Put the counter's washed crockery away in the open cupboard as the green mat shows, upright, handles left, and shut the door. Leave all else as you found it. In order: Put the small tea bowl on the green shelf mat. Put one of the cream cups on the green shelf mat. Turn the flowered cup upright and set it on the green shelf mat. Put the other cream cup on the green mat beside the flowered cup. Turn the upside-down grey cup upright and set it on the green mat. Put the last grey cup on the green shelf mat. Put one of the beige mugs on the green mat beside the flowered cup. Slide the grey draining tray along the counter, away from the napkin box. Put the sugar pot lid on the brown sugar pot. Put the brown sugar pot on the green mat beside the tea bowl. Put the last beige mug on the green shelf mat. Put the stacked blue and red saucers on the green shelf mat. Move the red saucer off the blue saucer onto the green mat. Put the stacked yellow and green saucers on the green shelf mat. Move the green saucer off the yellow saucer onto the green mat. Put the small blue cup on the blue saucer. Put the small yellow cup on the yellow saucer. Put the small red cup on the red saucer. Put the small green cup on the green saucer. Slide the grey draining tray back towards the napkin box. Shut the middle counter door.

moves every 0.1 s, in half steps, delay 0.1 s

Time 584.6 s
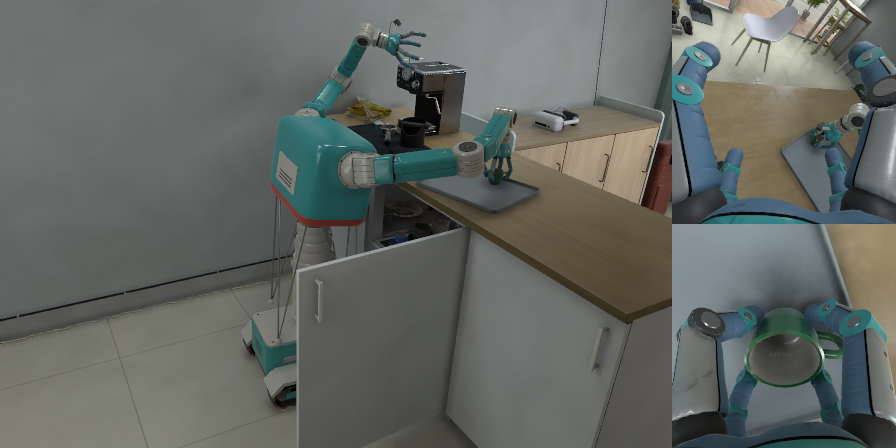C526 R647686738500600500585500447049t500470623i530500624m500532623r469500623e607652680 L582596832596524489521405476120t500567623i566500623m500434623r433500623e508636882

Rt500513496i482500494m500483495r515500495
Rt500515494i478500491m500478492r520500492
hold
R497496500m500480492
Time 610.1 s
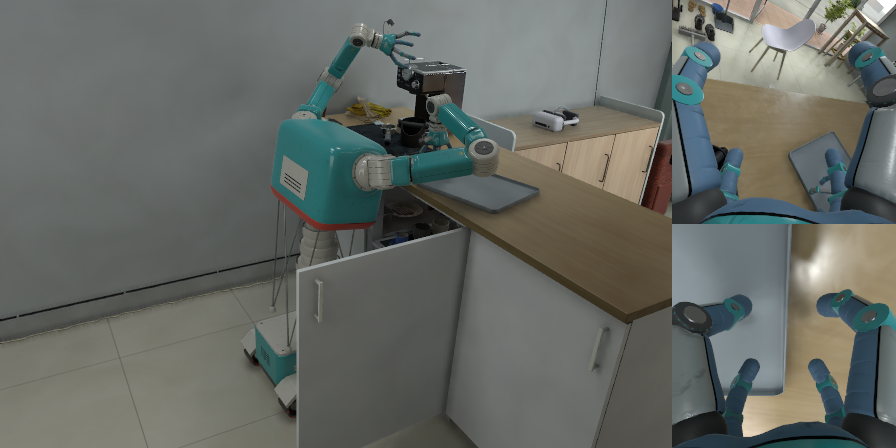C526 R597680753508599509501490600068t500459623i541500623m500541623r459500623e621652686 L577596836597524502524405479120t500567623i566500623m500434623r433500623e497636876

hold
hold
hold
hold
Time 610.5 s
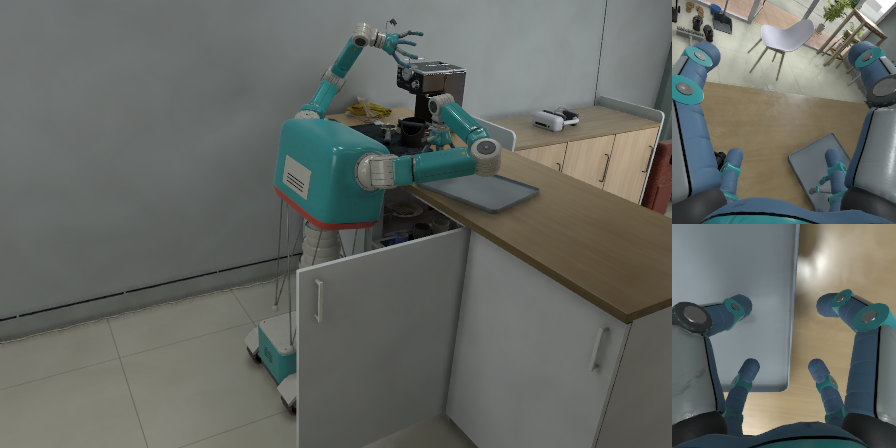C526 R599679751509599510503490599068t500459623i541500623m500541623r459500623e621652684 L579596835597524500523405479120t500567623i566500623m500434623r433500623e501636877

hold
hold
hold
hold
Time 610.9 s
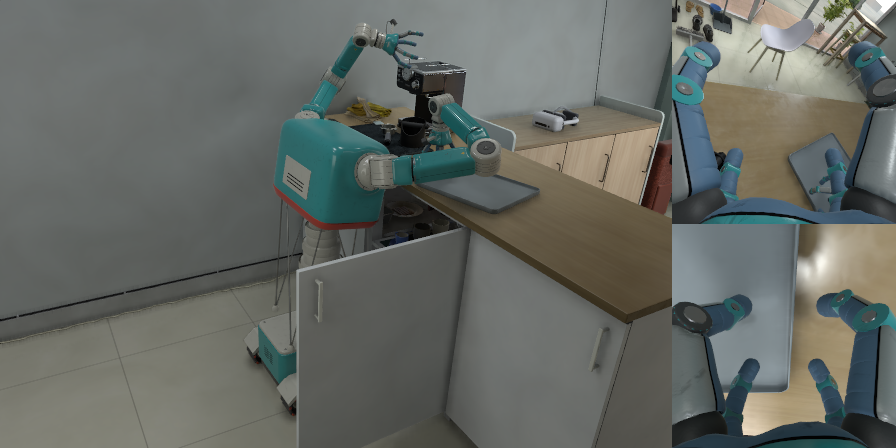C526 R599679751509599510503490599068t500459623i541500623m500541623r459500623e621652684 L580596835597524499523405479120t500567623i566500623m500434623r433500623e501636877

R497498500t500508500i491500500m500492500r508500500 B500500500
R497500500499500501500t500512500i488500500m500488500r512500500e499492496
R497504500t500512500i488500500m500488500r512500500e497486492
R496504499499500501500t500512500i487500500m500488500r512500500e496484493
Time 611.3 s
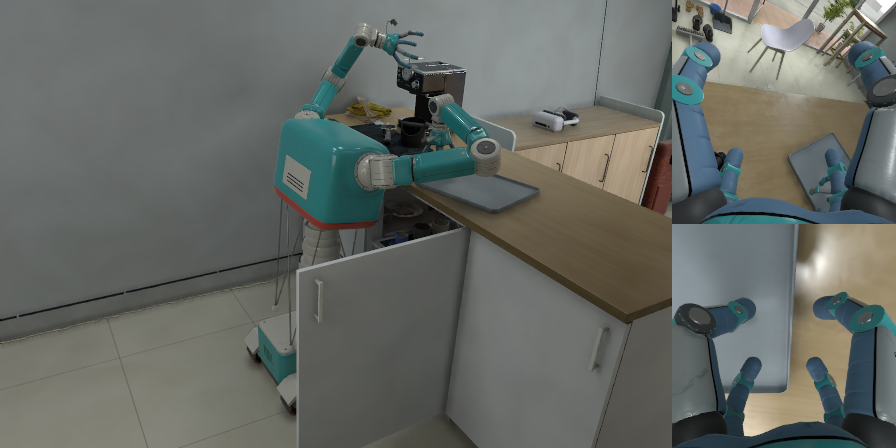C526 R599680751508599509503491600057t500465623i536500624m500536623r464500623e621651684 L580596835597524499524405479120t500567623i566500623m500434623r433500623e501636877

R494506500499500501500t500502499i496500499m500498499r503500499e497490497
R496504501499502501500t500507498i490500497m500491498r510500497e497490500
R496506501497502503500t500504500i496500500m500496500r505500500e499492499
R494506500497500503500t500503501m500497501r503500501e497490500
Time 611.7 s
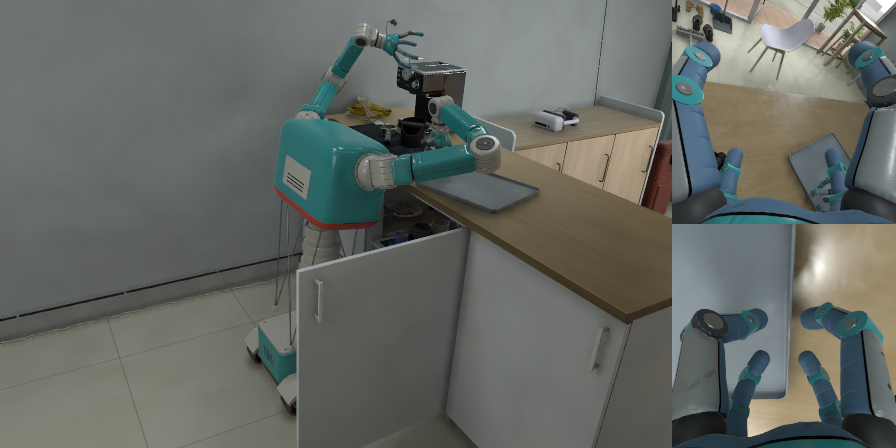C526 R598681752507599508503492600039t500474623i526500623m500527622r474500622e620648683 L580596835597524499524405479120t500567623i566500623m500434623r433500623e501636876

R494506500t500499501i501500501m500501501r498500501
R496506501499500501500t500505498i491500497m500492497r508500497
R496508501497500503500t500501500i499500500m500498500r501500500
R496510501494500503500
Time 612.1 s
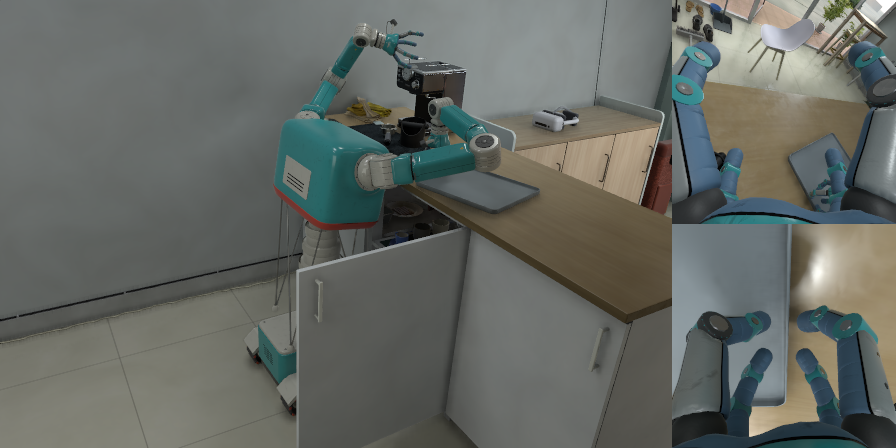C526 R597683752505600506504494600032t500477623i522500623m500523623r477500623e620647683 L580596835597524499524405479120t500567623i566500623m500434623r433500623e501636876

R497514500494500503500
R497518500494500506500
R497518500494500506500
R497516500496500504500
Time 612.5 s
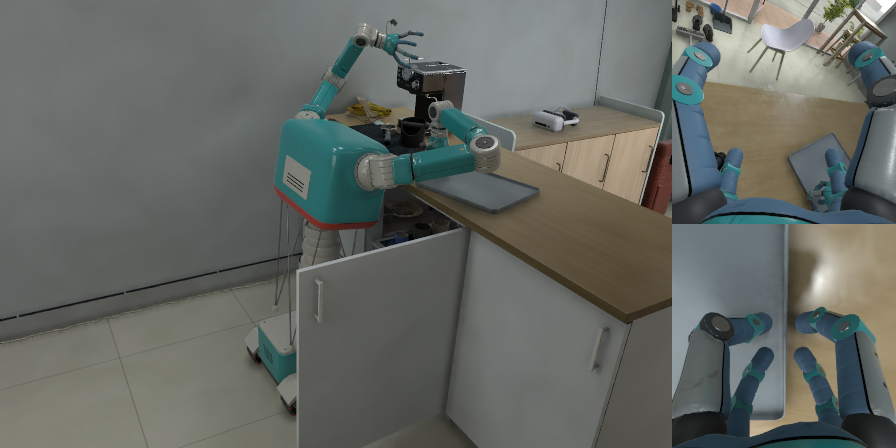C526 R597687752502600502504498600030t500478623i521500623m500522623r478500623e621649685 L580596835597524499524405479120t500567623i566500623m500434623r433500623e501636876

R499508499
hold
hold
hold
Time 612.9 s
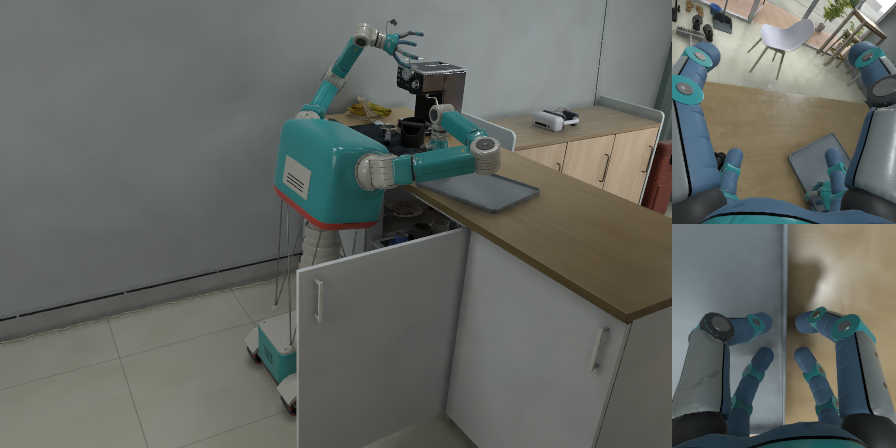C526 R597689752500600500504500600030t500478623i522500623m500522623r478500623e621651685 L580596835597524499524405479120t500567623i566500623m500434623r433500623e501636876

R499498499
R499502499
R500504500
R500504500
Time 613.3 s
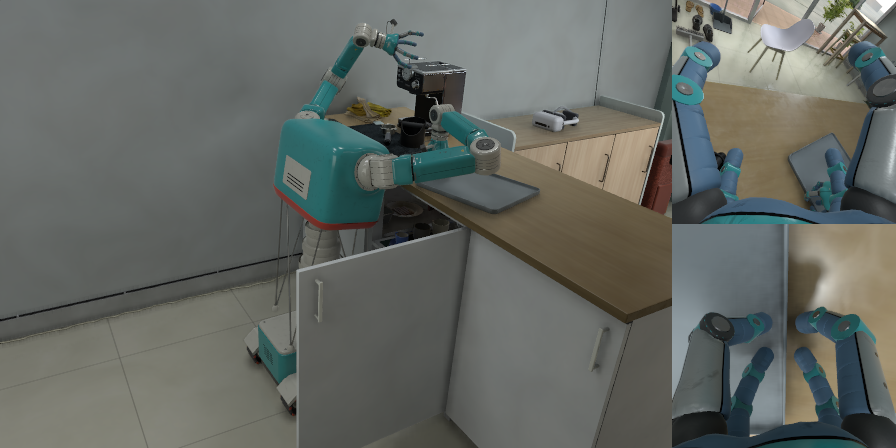C526 R597690752500600500504500600030t500478623i522500623m500522623r478500623e621651685 L580596835597524499524405479120t500567623i566500623m500434623r433500623e501636876

R497504500
R497504500
R499504499
R499498499
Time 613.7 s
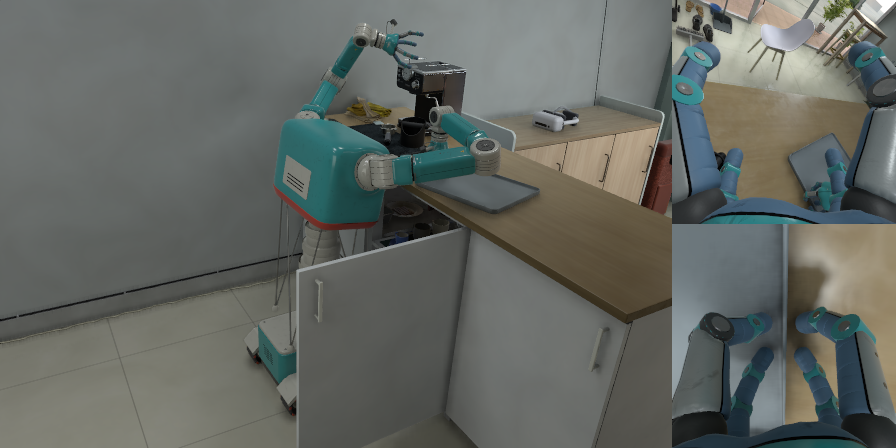C526 R597691752500600500504500600030t500478623i522500623m500522623r478500623e621652685 L580596835597524499524405479120t500567623i566500623m500434623r433500623e501636876

hold
Rt500499500
hold
hold
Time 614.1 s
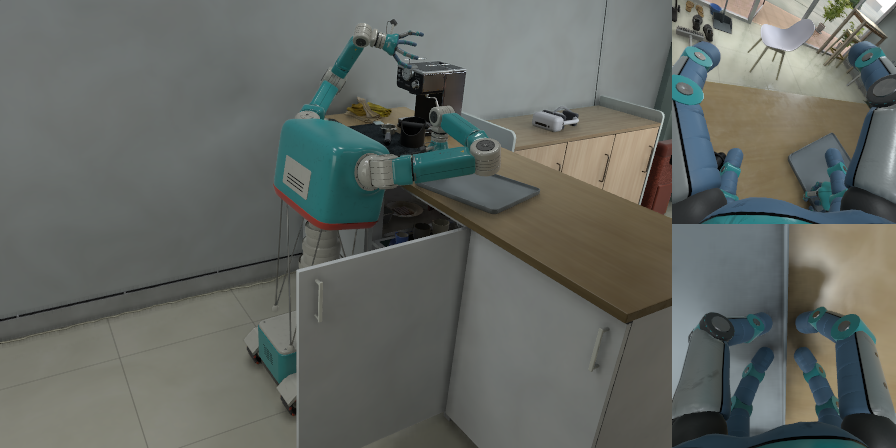C526 R597691752500600500504500600030t500478623i522500623m500522623r478500623e621652685 L580596835597524499524405479120t500567623i566500623m500434623r433500623e501636876

hold
R499496499t500505500i495500500m500496500r504500500
R499494499
Ri495500500m500496500r504500500
Rt500505500i495500500m500495500r505500500
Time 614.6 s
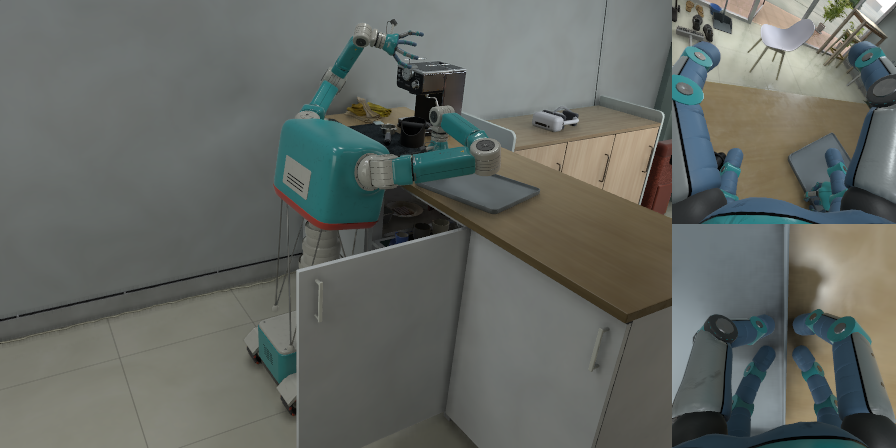C526 R597691752500600500504500600023t500482623i518500623m500519623r481500623e621652685 L580596835597524499524405479120t500567623i566500623m500434623r433500623e501636876

Rt500505500i495500500m500495500
Ri495500500m500495500r505500500
Rt500505500i494500500m500495500r505500500
Rt500505500i494500500m500495500r505500500
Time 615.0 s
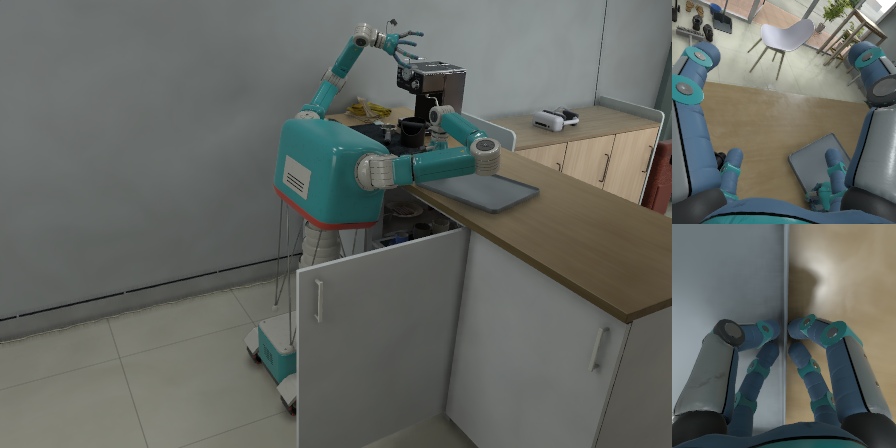C526 R597691752500600500504500600014t500487623i513500623m500514623r485500623e621652685 L580596835597524499524405479120t500567623i566500623m500434623r433500623e501636876

Rt500505500i494500500m500495500r505500500
Rt500505500i499500499m500495500r505500500
Rt500499500m500494500r505500500
Rt500501499i496500498m500498499r502500499
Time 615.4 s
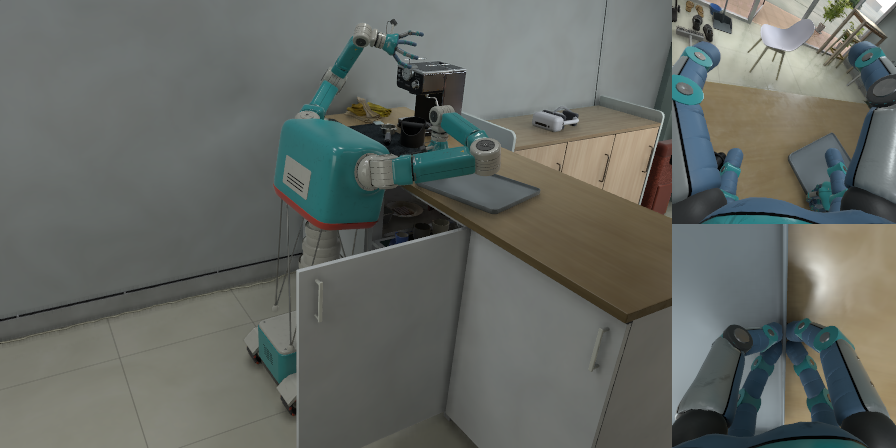C526 R597691752500600500504500600006t500491624i510500624m500510624r490500624e621652685 L580596835597524499524405479120t500567623i566500623m500434623r433500623e501636876

Rt500508495i486500493m500489493r510500494
Rt500516491i477500487m500480486r519500487
Rt500519488i473500482m500475481r525500482
Rm500476483
Ri475500483r523500483
hold
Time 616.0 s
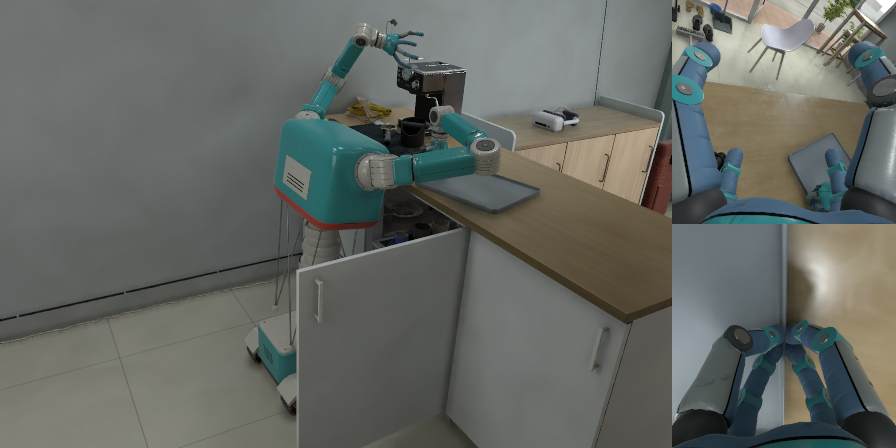C526 R597691752500600500504500600001t500493623i507500623m500507622r492500622e621652685 L580596835597524499524405479120t500567623i566500623m500434623r433500623e501636876

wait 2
R508496491
R520496483
R527496478
R528496477
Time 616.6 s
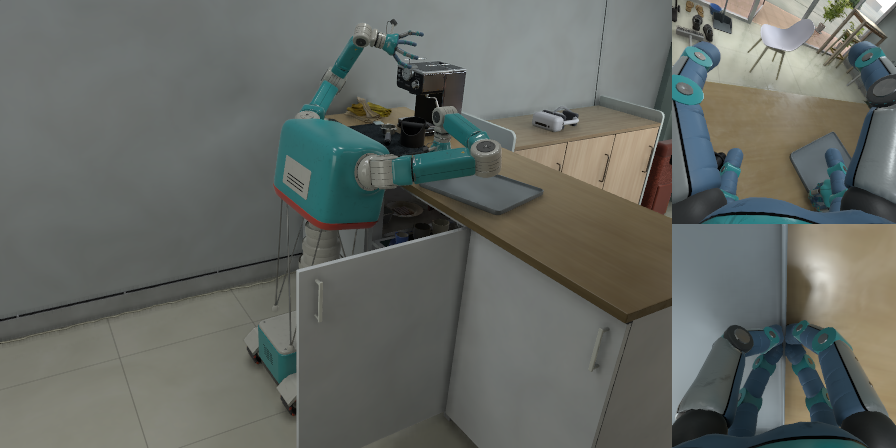C526 R600691749500600500504500600001t500493623i507500623m500508622r492500622e621652681 L580596835597524499524405479120t500567623i566500623m500434623r433500623e501636876

R532496473
R538496470
R542496465
R547496462
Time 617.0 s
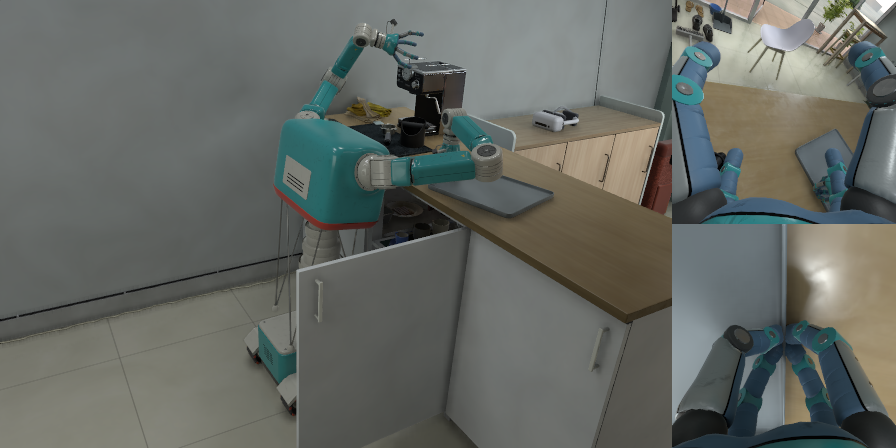C526 R609691743500600500504500600001t500493623i507500623m500508622r492500622e620653673 L580596835597524499524405479120t500567623i566500623m500434623r433500623e501636876

R552496458
R553496457
R552496458
R552496458
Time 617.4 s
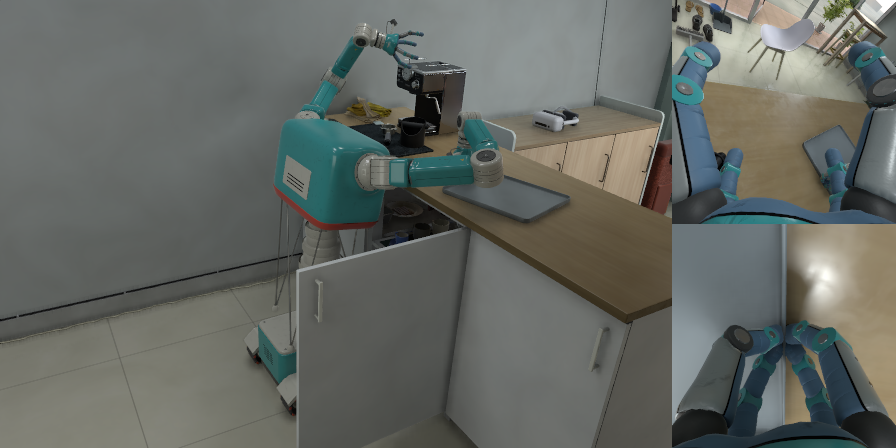C526 R619691735500600500504500600001t500493623i507500623m500508622r492500622e618654665 L580596835597524499524405479120t500567623i566500623m500434623r433500623e501636876

R552496458
R554496458
R554496458
R553496457
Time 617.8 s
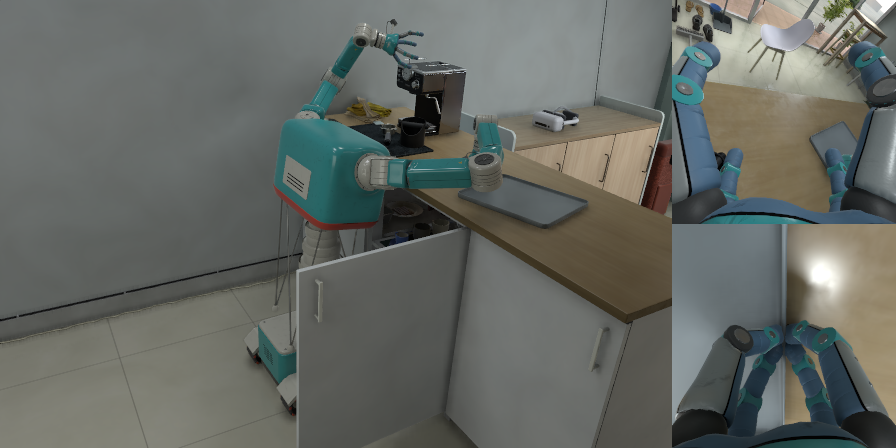C526 R632691725500600500504500600001t500493623i507500623m500508622r492500622e615654656 L580596835597524499524405479120t500567623i566500623m500434623r433500623e501636876

R552496458
R553496457e488492480
R553496457i476499483r523499484
R552496458i476499483r523499484
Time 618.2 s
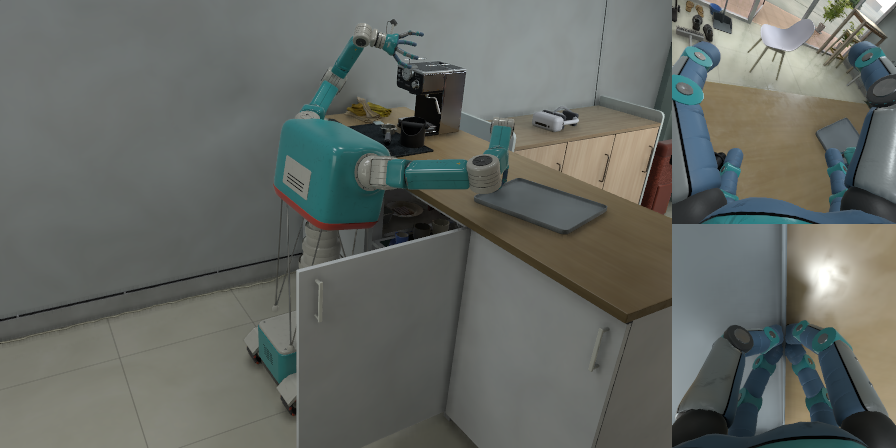C526 R642691717500600500504500600001t500493623i507500623m500508622r492500622e613654653 L580596835597524499524405479120t500567623i566500623m500434623r433500623e501636876

R552496458i476499483r523499484
R553496457i476499483r523499484
R553496457i476499483r523499483
R553496459i476499483r523499483
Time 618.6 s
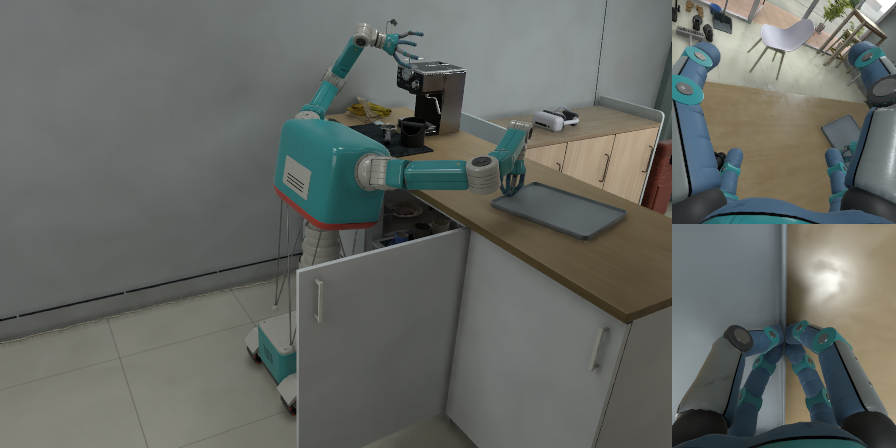C526 R656691707500600500504500600001t500493623i507500623m500508622r492500622e612654651 L580596835597524499524405479120t500567623i566500623m500434623r433500623e501636876

R552496461i476499483r523499483
R549496461i476498483r523498483
R545496462i476498483m501477484r523498483
R539496468i476498483m501477484r523498483
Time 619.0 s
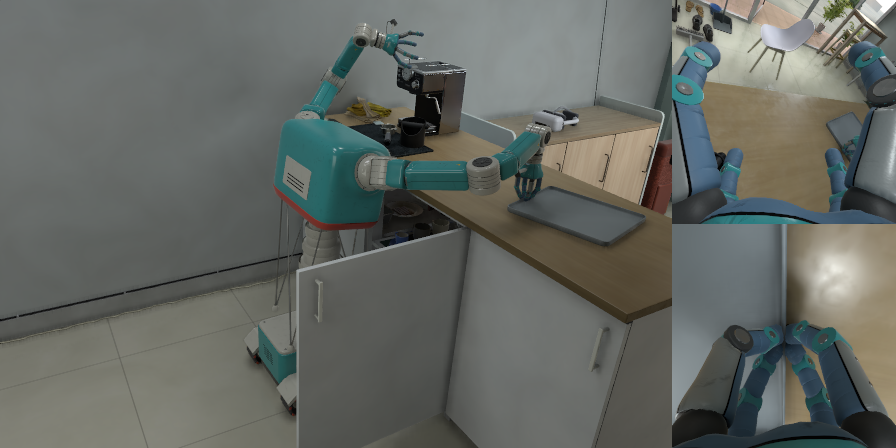C526 R665691699500600500504500600001t500493623i507500623m500508622r492500622e613655652 L580596835597524499524405479120t500567623i566500623m500434623r433500623e501636876

R535496473i476498483m501477484r523498484
R529496475i476498483r523498484
R525496480i476498483r523498483
R522496483i476498483r523498483
